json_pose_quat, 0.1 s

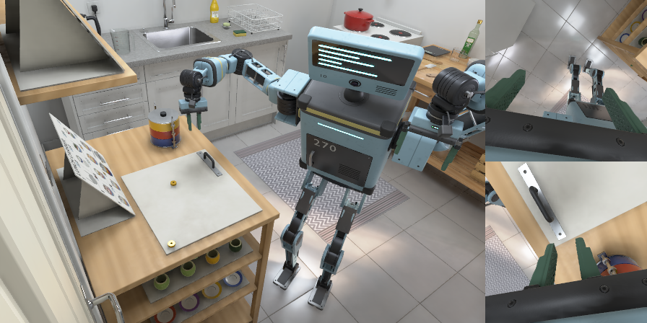R 265 -577 166, 10 12 -99, 78 -63 0, 28. L 341 266 435, 0 0 -100, 0 -100 0, 110. Base. Camera 1240 226 970, -69 -39 -62, -53 84 6
{"right": {"position": [0.265, -0.577, 0.166], "rotation": [0.034, -0.900, -0.429, -0.072], "gripper": 0.028}, "left": {"position": [0.341, 0.266, 0.435], "rotation": [0.001, 1.000, 0.001, 0.001], "gripper": 0.110}, "base": [0.000, 0.000, 0.000]}

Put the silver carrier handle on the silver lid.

{"right": {"position": [0.272, -0.533, 0.142], "rotation": [0.049, -0.872, -0.479, -0.088]}}
